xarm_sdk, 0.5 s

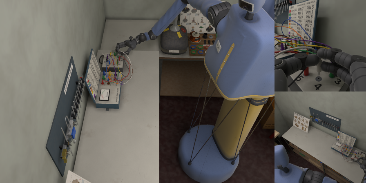R 664 -673 918, 90 43 -4, 43 -90 -1, 0, tips 0 -13 159, 15 3 161, -15 12 161. Base. Camera 898 1048 2503, -14 -62 -77, -97 24 -2
arm.set_servo_cartesian([664.3, -672.6, 918.0, -161.9, -87.5, 7.6])
arm.set_gripper_position(0)
arm.move_thumb(0.0, -13.1, 159.2)
arm.move_index(15.2, 2.9, 160.5)
arm.move_middle(-15.2, 11.8, 161.2)
base.move(0.0, 0.0, 0.0)

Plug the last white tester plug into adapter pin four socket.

arm.set_servo_cartesian([665.3, -672.4, 906.2, -137.2, -87.3, -17.0])
arm.move_thumb(0.0, -2.7, 152.7)
arm.move_index(15.2, -4.5, 155.8)
arm.move_middle(-15.2, 1.6, 155.7)
